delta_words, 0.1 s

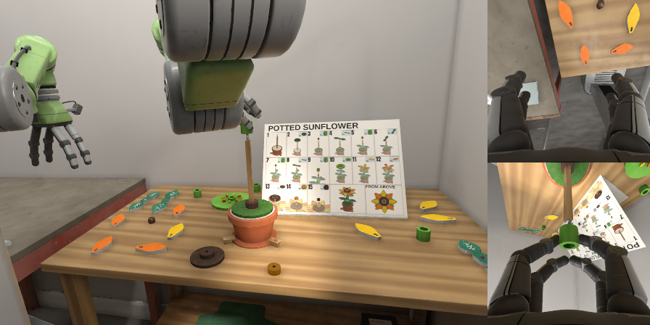R 12 84 718, 61 77 19, -29 0 96, 22, tips 18 -18 146, 18 20 146, -18 8 142, -18 -8 142. L -481 155 721, 0 100 0, 92 0 -39, 126, tips 18 74 147, 18 -74 147, -18 -74 147, -18 74 147. Base. Camera 402, -2 26 97, 100 7 0

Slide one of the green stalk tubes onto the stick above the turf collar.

R down 22 tipaway 0 close 15t500507498i500488496m500501501r500499501 L right 0 B500500500
